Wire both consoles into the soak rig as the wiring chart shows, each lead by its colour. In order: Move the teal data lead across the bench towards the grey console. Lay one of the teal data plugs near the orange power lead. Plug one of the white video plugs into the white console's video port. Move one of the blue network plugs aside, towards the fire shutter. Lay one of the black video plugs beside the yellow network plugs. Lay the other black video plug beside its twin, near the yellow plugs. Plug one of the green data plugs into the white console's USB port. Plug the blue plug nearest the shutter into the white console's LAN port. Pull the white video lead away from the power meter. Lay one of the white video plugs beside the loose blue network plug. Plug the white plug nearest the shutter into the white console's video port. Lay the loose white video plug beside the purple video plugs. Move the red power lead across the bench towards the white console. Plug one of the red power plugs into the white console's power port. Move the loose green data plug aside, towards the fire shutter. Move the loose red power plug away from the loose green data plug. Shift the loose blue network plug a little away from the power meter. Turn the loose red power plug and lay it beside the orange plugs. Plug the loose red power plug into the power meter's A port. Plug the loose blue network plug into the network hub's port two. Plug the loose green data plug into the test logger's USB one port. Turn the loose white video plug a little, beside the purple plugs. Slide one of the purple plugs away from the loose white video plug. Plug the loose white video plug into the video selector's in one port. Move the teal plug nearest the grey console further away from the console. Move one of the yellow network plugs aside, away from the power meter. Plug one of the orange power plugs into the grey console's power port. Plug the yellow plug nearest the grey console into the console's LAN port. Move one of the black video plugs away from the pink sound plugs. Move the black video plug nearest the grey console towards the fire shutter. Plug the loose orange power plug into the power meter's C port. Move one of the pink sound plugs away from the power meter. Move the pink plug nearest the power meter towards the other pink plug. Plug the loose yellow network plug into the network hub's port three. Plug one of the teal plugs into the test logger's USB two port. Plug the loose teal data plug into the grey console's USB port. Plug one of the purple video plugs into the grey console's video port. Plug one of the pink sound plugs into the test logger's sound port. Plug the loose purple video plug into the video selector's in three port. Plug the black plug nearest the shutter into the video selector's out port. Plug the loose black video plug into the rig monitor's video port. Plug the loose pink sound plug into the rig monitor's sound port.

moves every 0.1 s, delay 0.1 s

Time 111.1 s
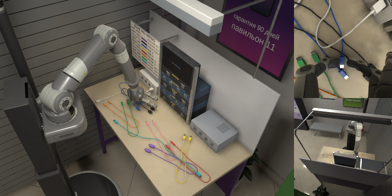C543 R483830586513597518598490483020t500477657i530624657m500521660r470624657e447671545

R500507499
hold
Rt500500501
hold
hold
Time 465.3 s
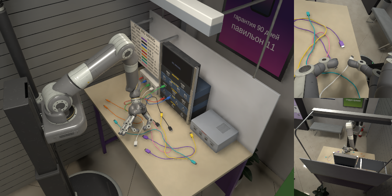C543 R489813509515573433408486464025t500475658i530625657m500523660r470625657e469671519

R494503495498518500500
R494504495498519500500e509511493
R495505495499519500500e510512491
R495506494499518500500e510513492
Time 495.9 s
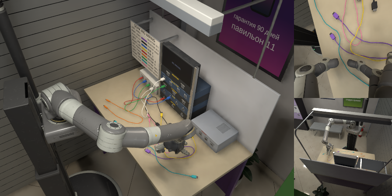C543 R525807470471593521593523527022t500476658i530625656m500522660r470623659e465703412

R520501531497483502500e526523538
R520503530497483502500
R522504530497483501500
R526507532498488500500e519531547
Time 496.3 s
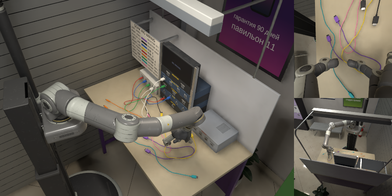C543 R534807483463592509582528551022t500476658i530625656m500522660r470623659e479711431

R528509531498493500500e515537549
R525512523e511527547
R520509517e506518536
R510505508
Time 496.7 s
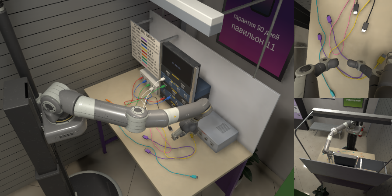C543 R546811496460592502574531560022t500476658i530625656m500522660r470623659e486724454

R503502501
hold
hold
R500508501500500499500
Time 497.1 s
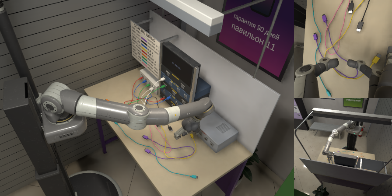C543 R548813498461592502574530560022t500476658i530625656m500522660r470623659e487726459

R500516501
R500518501
R500516501
R500512501
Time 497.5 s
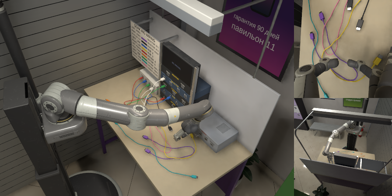C543 R548818498462592502574530560022t500476658i530625656m500522660r470623659e486729460

R499508500
R498505500
R495502500
R491500500501501500500
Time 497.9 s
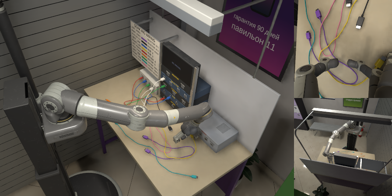C543 R548822498462592502574530560022t500476658i530625656m500522660r470623659e486732461

R487499499502502501500
R483499499502503501500
R481500499502505501500
R478500499502506502500r500502498
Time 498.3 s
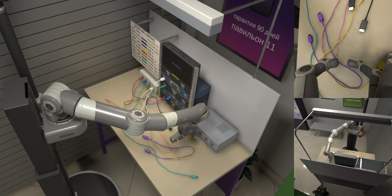C543 R542822498462592504576529558022t500476658i530625656m500522660r470623659e485731452

R476500499502506502500r500503497
R475499499503508502500
R474499499503509502500
R474499498503509502500e485503470
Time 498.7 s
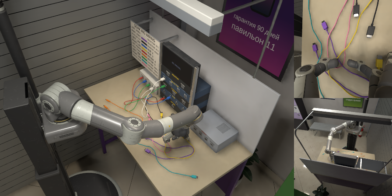C543 R532822498461591511581528551022t500476657i530625656m500522660r470623659e480730439

R475500498503509502500e484503471
R476500498502509502500e483504473
R478500497502509502500e483504475
R481500498503509501500e484502477
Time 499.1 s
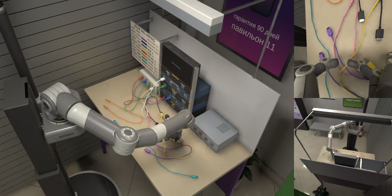C543 R521822498462590520587528540022t500476657i530625656m500522660r470623659e473731425

R483500499503509501500e485503480
R487499501503508501500
R492498503502507501500
R497494506501507500500
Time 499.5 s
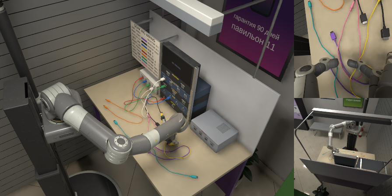C543 R513822497464589528592527529022t500476657i530625656m500522660r470623659e466732416

R500489509501507499500
R500482512502510497500
R498480513503512495500
R497487508502508496500
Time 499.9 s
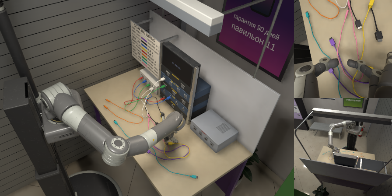C543 R513817502470589534595525518022t500476657i530625656m500522660r470623659e464730413

R499495502
R501500501
hold
hold
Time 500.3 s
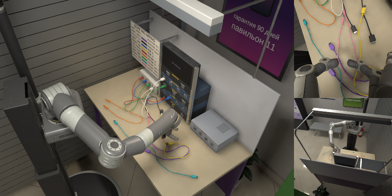C543 R513814504476590537597521511022t500476657i530625656m500522660r470623659e462728410

hold
R493493502498503499500t500499501m500501500
R485485504496506497500
R477479507493508495500t500499500e495471490
